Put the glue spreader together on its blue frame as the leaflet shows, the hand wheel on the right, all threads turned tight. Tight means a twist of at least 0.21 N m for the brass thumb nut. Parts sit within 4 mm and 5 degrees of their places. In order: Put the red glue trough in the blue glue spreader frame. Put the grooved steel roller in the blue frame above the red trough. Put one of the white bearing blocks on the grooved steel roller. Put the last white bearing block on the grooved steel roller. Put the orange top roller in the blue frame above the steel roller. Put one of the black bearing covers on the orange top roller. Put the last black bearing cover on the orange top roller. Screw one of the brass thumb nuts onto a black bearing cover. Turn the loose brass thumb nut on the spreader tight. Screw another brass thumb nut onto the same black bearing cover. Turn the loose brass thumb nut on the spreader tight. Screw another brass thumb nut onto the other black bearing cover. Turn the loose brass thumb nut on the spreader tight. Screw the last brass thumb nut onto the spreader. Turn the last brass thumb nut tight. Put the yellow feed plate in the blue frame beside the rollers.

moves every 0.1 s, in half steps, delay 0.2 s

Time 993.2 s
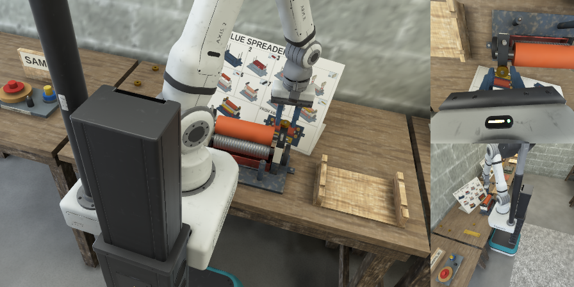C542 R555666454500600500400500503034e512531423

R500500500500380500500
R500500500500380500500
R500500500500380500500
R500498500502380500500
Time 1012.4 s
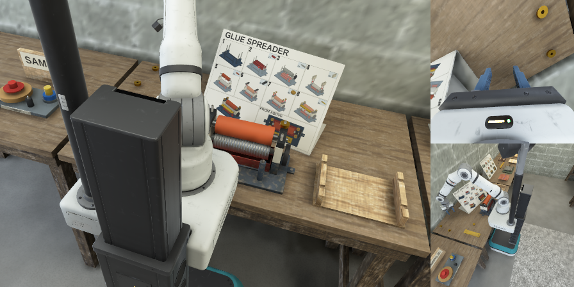C542 R469674550500600499431501572048e477557478

R428540581502462500500
R430546579502466500500
R433552574502468500500
R446556560502474502500
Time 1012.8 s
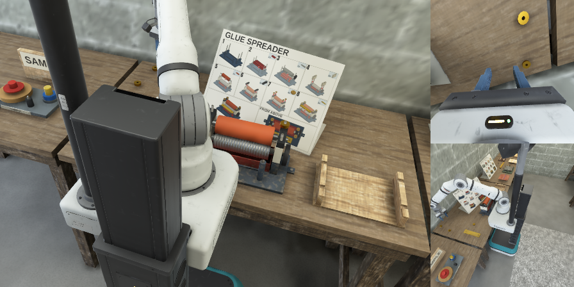C542 R453682568500600500413501548048e467579491

R464554544502482502500
R481544523502490500500
R492534509500494500500
R498520502
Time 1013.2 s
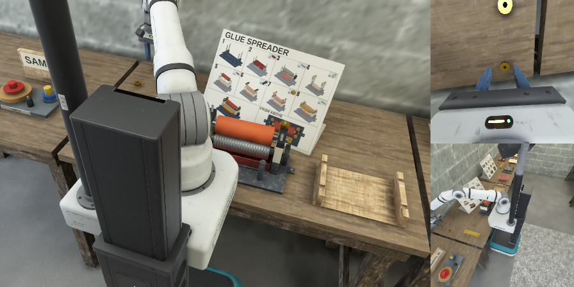C542 R443692579500600500406500534048e463594497

R502510502
R502504500502500500500
hold
hold
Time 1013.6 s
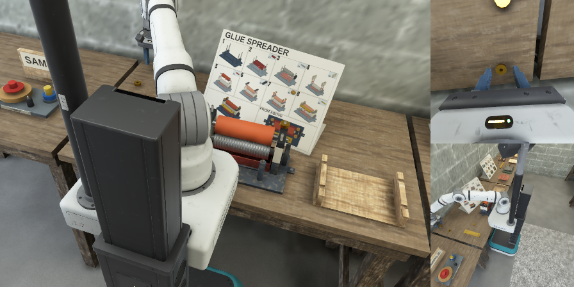C542 R442697580500600499405500532048e462599498

hold
hold
R504512501
R505522503
R505526503
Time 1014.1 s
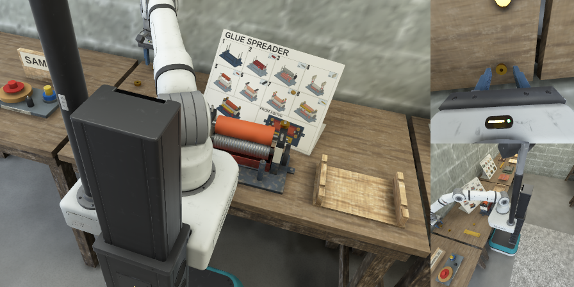C542 R442697580500600500405500532048e462599498

R502516502
hold
hold
R500500500500502498468
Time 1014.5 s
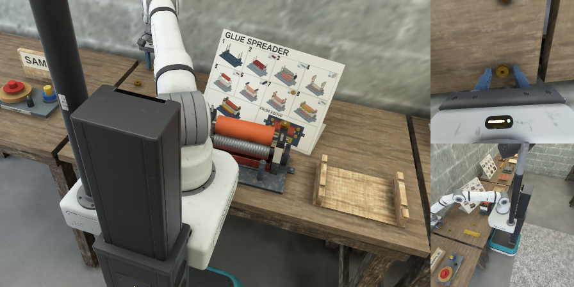C542 R443702581500600500405500532048e463602499

hold
R498500500500500500500
hold
hold
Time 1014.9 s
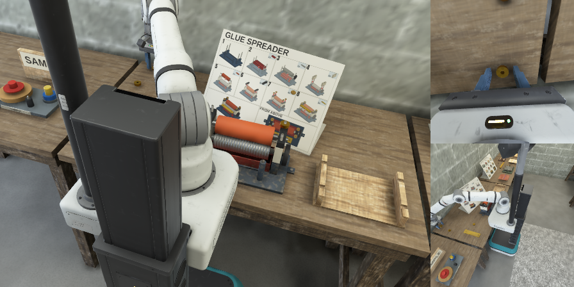C542 R443702581500600500405500532041e462602499

hold
hold
hold
R500486498
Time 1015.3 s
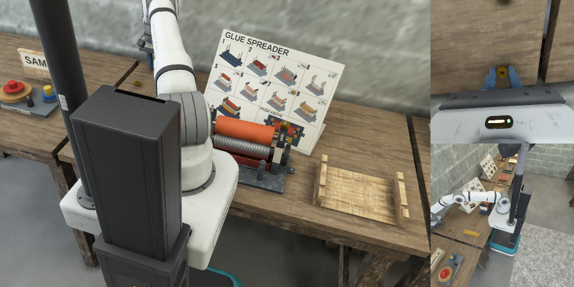C542 R443702581500600500405500532027e462602499

R503470496
R512452484500494500500
R525446468500488500500
R540442447500482500500
R554446428498476500500
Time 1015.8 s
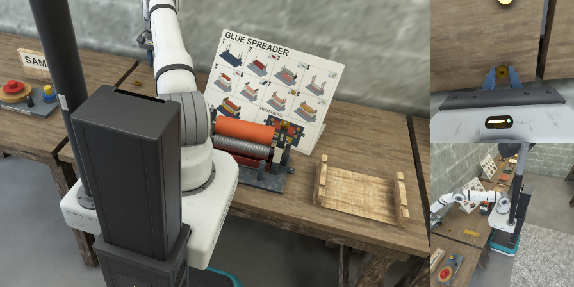C542 R444697579500600500405500531027e463597498

R562452417498472500500
R565456414498470500500
R565460414498468500500
R565462414498466500500
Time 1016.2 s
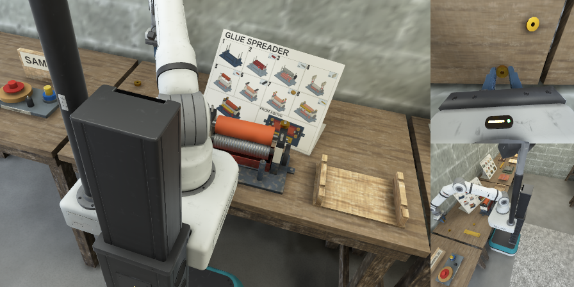C542 R454686566500600500401500515027e469576490

R565464414500466500500
R565464414500464498500
R565464414498462498500
R565466414498462500500
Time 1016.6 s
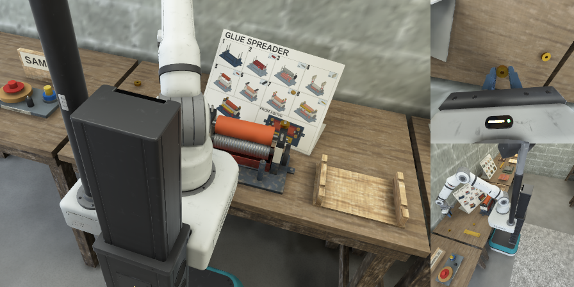C542 R467679549499600500400499492027e476559479

R567468416498462500500
R565470415498460500500
R562470417500460500500
R562472417500462500500
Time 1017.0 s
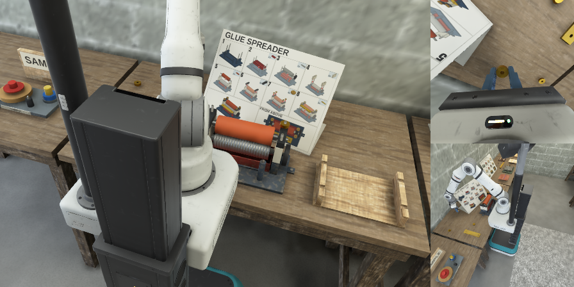C542 R481672531500600500406500466027e483546466

R562472417500462498500
R562472419498460498500
R562472419498460498500
R564472419498462500500
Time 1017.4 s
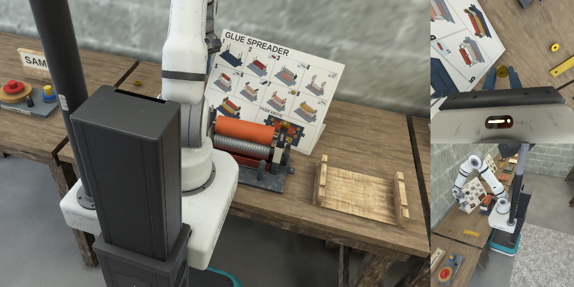C542 R494666514499600501419500441027e489537452

R564474417498462500500
R562474417498460500500
R565474415500460498500
R567474414500462498500
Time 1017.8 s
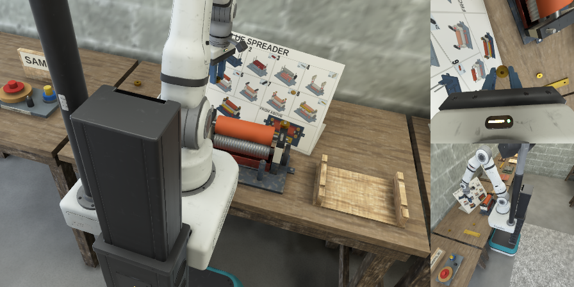C542 R506660498499600500439500421027e493531438

R568474412498462498500
R568474412498462500500
R568476412498464500500
R570478410498466498500
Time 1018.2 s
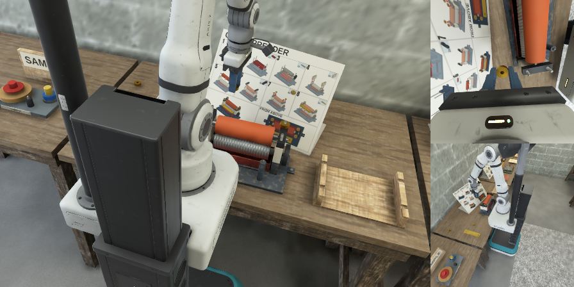C542 R521655478500600500466500406027e493526420

R570480410498466498500
R570480410498468500500
R570484410498470500500
R569488412498474498500
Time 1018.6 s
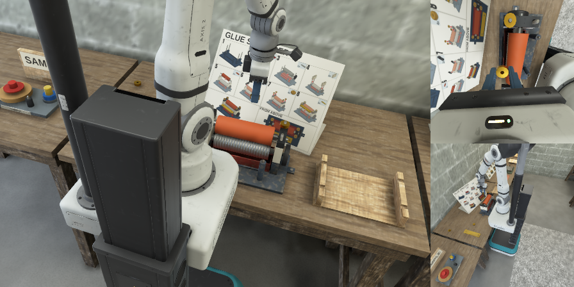C542 R533651462500600500487500401027e492525412

R559498424498478498500
R547506440498484498500
R530516463498490500500
R516520483498494500500
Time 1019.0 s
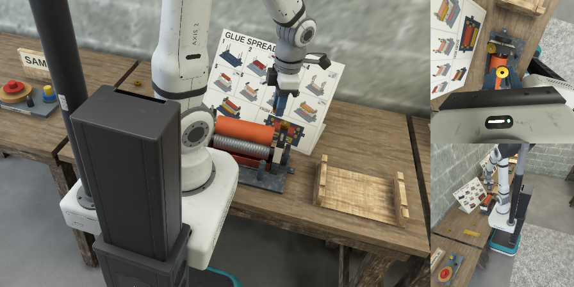C542 R547649444500600501506501400027e491525408

R505518495
R502512500
hold
hold
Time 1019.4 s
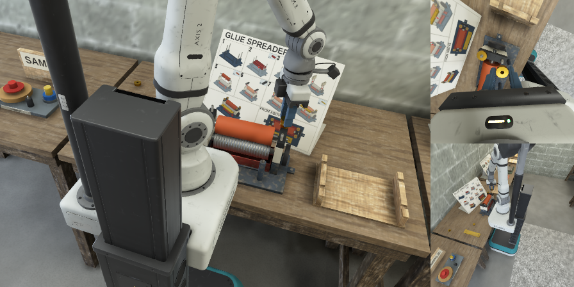C542 R551652439500600500511500401027e495525409

hold
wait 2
R502510500
R500520500
R500530500
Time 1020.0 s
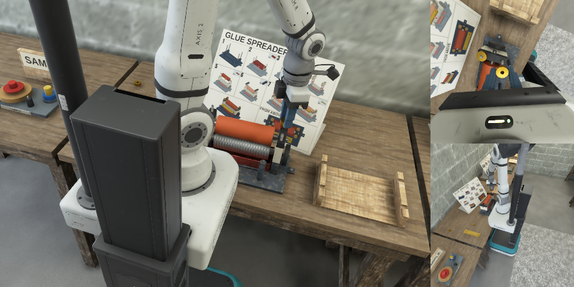C542 R551653440500600500511500401027e495525410

R500534500
R500530500
R500524498
R500518498
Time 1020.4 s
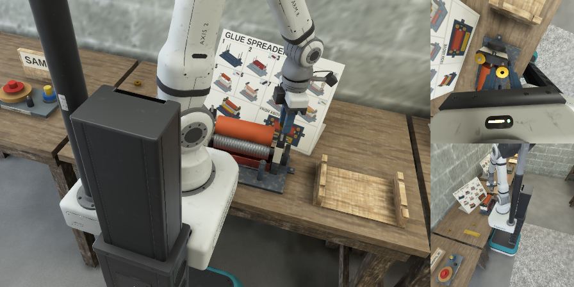C542 R551658440500600500511500401027e500526412

R500516500
R500514502
R500514500
R500514500
